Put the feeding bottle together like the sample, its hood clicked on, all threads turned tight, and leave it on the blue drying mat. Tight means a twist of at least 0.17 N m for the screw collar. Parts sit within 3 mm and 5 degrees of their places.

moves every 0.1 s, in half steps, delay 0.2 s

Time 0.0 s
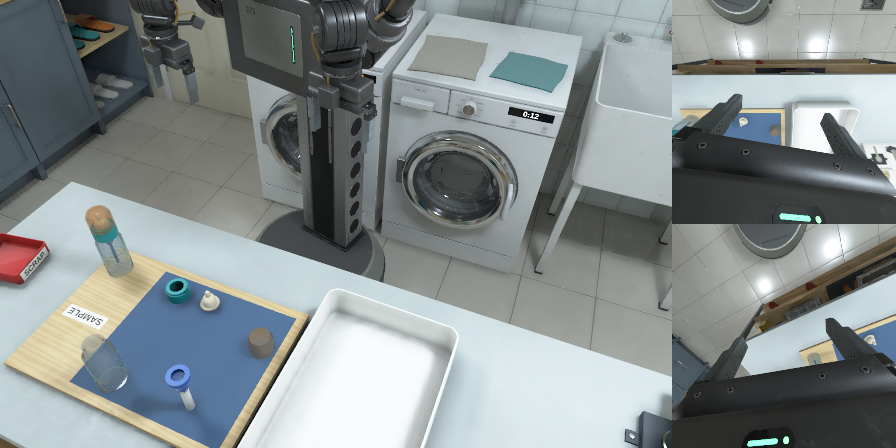C544 R405656522500600500581500441110e394564588 L499644460500600500580500441110e544572506

hold
B502500503
B506500511
B512500524
L501502498 B518501536
B524501548
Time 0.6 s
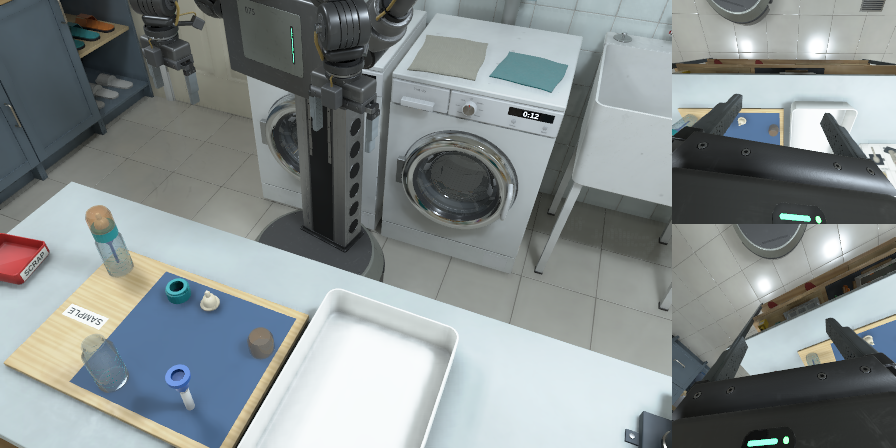C544 R406656520500600500582500442110e394564587 L501644460500600500581500442110e544572506

R503502495 B529501556
R503500497 B533502564
L502500499 B537502572
B539503577
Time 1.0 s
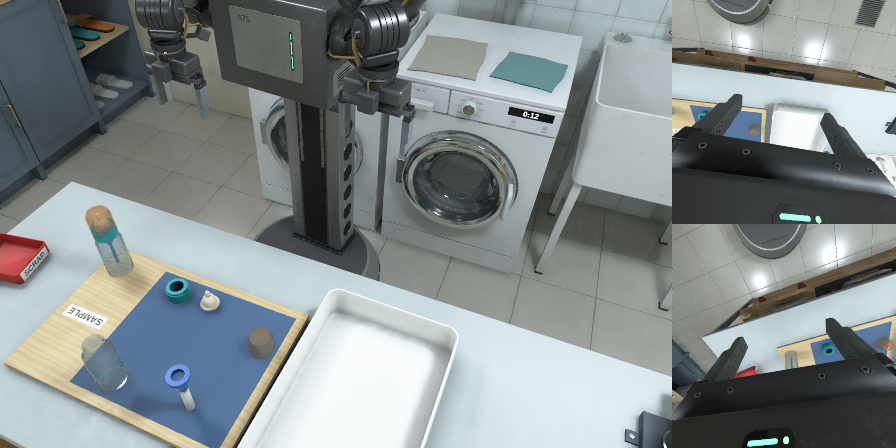C544 R413656506500600500588500452110e393564569 L515644457500600500588500452110e552572509

B542503581
L502500499 B542503583
B542503580
B541503580
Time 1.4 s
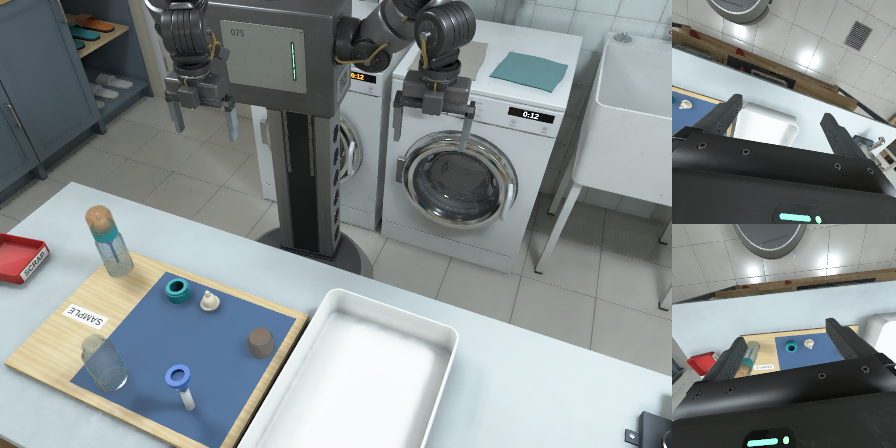C544 R433656478500600500597500475110e397565539 L544644457500600500597500475110e566572515

B539503575
B536503570
B532502561
B527502552
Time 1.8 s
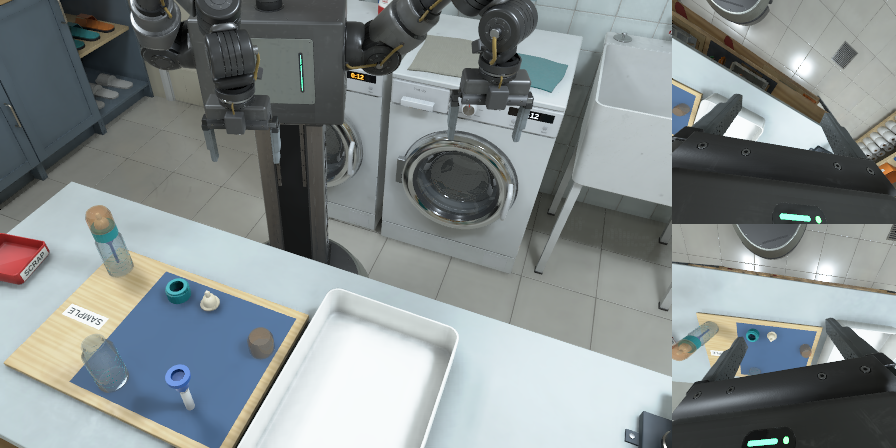C544 R456656458500600500600500498110e407565509 L569644462500600500600500498110e577572524

B522501542
L496498501 B516501532
R497498503 B511501520
L496498501
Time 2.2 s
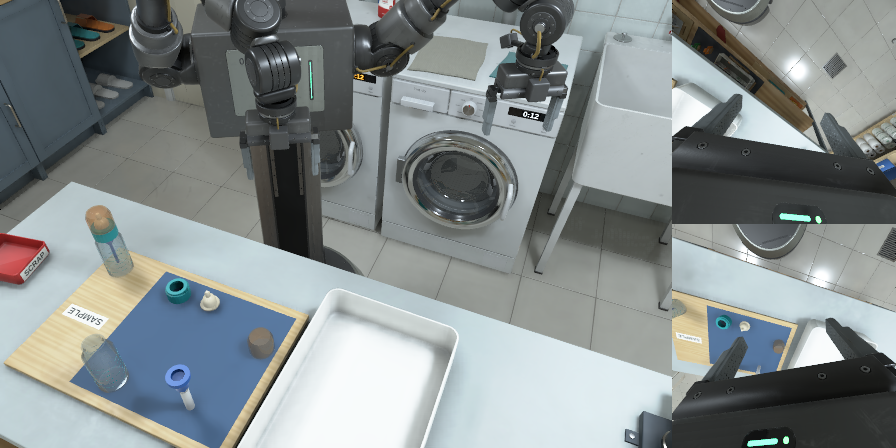C544 R473656448500600500599500512110e419565490 L585644468500600500599500512110e584572532

R494498502 L496498501
hold
hold
hold
